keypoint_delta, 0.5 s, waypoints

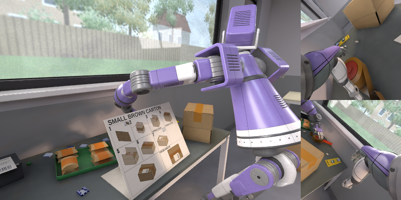R 475 136 1324, -25 97 7, -94 -26 24, 78, tips 15 1 124, 21 93 125, 4 93 126, -13 94 121. L -86 410 1037, -2 99 12, -71 7 -71, 96, tips 16 31 112, 21 -124 112, 4 -124 113, -13 -125 110. Base. Camera 477, 0 22 98, 100 -2 0

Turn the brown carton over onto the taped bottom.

R500500500504501499496499501t500500500i500501500m500499500r500501500 L545314503536509498490486531t500500500i500500500m500499500r500500500 B500500500
